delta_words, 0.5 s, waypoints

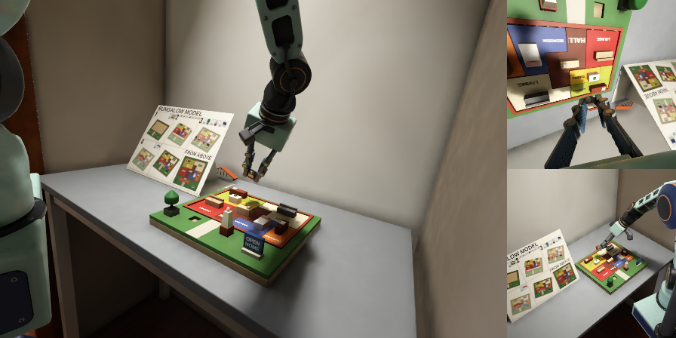R 15 157 595, -15 82 55, -92 -32 23, 21. Base. Camera 283, 2 24 97, 100 -10 0

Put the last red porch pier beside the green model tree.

R left 38 down 1 near 30 tipnear 10 cw 24 tipleft 23 close 21 B500500500
